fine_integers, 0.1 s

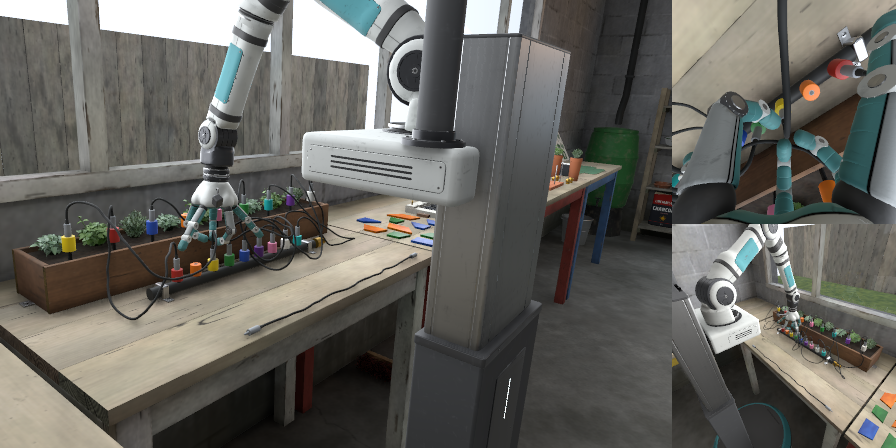R 532 107 97, -1 8 -100, 100 0 -1, 24, tips 0 -20 133, 112 -37 129, 12 16 132, -12 16 133, -114 -37 128. Base. Camera -383 826 455, 59 -77 -25, -78 -62 5
53162,10720,9666,-21803,-21787,-740,2387,0,-1977,13296,11229,-3678,12919,1183,1622,13218,-1166,1620,13265,-11363,-3731,12814,0,0,0

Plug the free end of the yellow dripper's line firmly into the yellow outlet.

53446,10878,13167,-20927,-21014,-2347,2363,0,-1909,13280,11256,-3697,12888,1129,1613,13317,-1116,1619,13313,-11639,-3790,12536,-7,-19,-1
